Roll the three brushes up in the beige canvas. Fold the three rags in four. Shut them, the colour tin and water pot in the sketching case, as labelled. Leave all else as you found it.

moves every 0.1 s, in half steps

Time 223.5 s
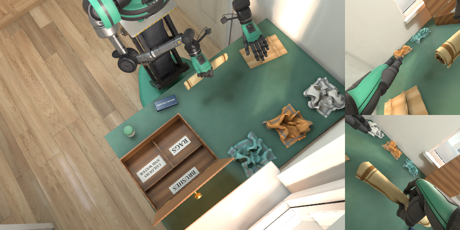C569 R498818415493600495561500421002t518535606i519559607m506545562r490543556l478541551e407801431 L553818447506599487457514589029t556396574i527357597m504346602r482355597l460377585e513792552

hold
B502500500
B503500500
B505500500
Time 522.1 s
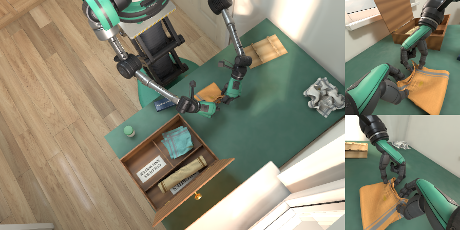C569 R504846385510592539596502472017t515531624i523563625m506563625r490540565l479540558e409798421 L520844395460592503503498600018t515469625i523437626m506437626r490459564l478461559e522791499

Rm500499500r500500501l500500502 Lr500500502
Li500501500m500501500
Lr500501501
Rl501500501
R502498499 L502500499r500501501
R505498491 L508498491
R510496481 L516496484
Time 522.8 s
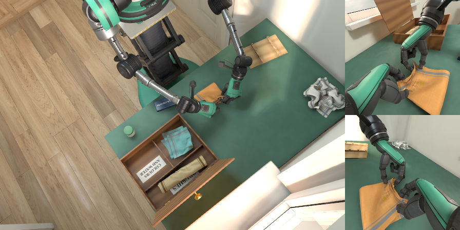C569 R505845384510592539596502472016t515531624i523563625m506562625r490540566l479539559e410797420 L520844394460592503503498600017t515469625i523437626m506438625r490460566l478461559e522791498

R512496474 L520494481
R514492473 L520492481
R512484477 L520484483
R509472482 L519472489
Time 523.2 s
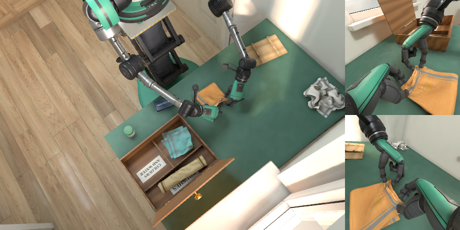C569 R507844379510592539596502472016t515531624i523563625m506562625r490540566l479539560e414793417 L524843390460592503503498600017t515469625i523437626m506438626r490460566l478461559e522788492

R501458492 L518458500
R493446501 L516446507i500499500m500499500
R490450506 L517454517496502495500
R489460509 L519470523491504489500t500501500m500498500
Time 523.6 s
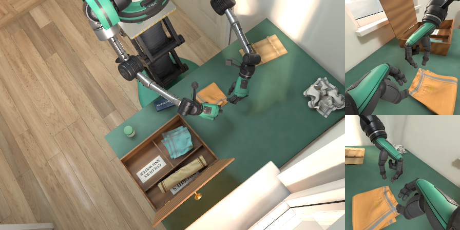C569 R507834378510592538596501472016t515531624i523563625m506562625r490540566l479539560e413793416 L528833391461592502503499600017t515469625i523437626m506437626r490460566l478461559e525786494

R489466509 L520482527490504488500i500499500
R492466509 L520482527488502486500t500502500i500499500m500498500
R492466509 L519484529490502488500i500499500e516500547
R491468508 L517486530490502488500t500502500i500498500
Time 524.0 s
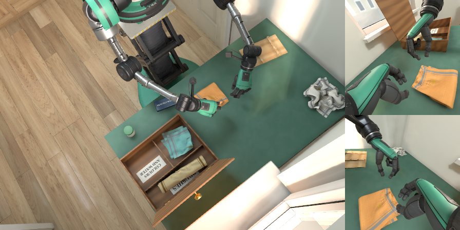C569 R505827380510592538596501472016t515531624i523563625m506562625r490540566l479539560e410794416 L532830396470595495505507600020t515471625i523436626m506435626r490460566l478461559e528787504

R491468508 L518488531490504488500m500499500
R491470508 L517490533488504486500t500502500i500498500m500499500
R494478505 L517490533488504486500m500499500
L517490533491502486500i500499500m500498500
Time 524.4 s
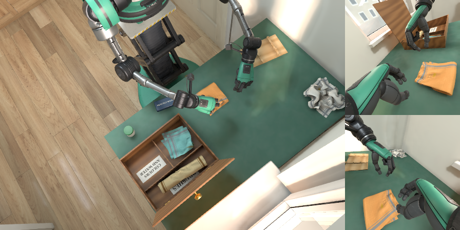C569 R503822381510592538596501472016t515531624i523563625m506562625r490540566l479539560e409794415 L536828403479597488509514599024t515473625i523434626m506434626r490460566l478461559e530787513

L517492533491502486500t500501500i500499500
L515494534490502488500t500501500i500499500m500498500
L514494535488504486500t500502500i500498500
L514492535488504486500
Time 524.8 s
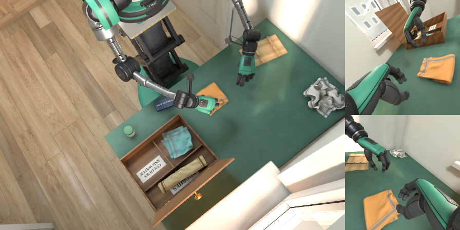C569 R503822381510592539596502472016t515531624i523563625m506562625r490540566l479539560e409794415 L540827409487598482511519597026t515474625i523433626m506432626r490460566l478461559e531787523

L514494535490504488500t500502500m500499500
L514494533491502489500i500499500
L508496519494500492500
L504498507
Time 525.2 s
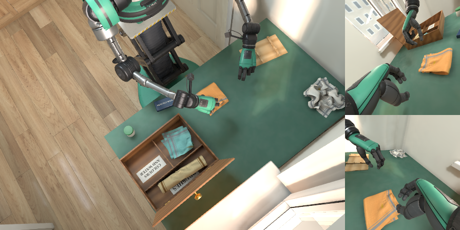C569 R503822381510592539596502472016t515531624i523563625m506562625r490540566l479539560e409794415 L543825415495597475515525596029t515475625i524431626m506431626r490460566l478461559e531785532

hold
hold
hold
R503498503502500499500
R508494509501498494500
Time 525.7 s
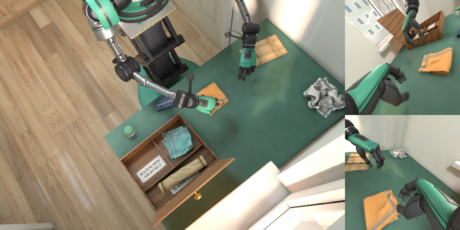C569 R503822381510592539596501472016t515531624i523563625m506562625r490540566l479539560e409794415 L543825415496597474515526595030t514476625i524431626m506431626r490460566l478461559e531785532

R516490516501494486500
R525484524500490479500
R533478530501488470500e500508513
R541470536502488465500e496510514
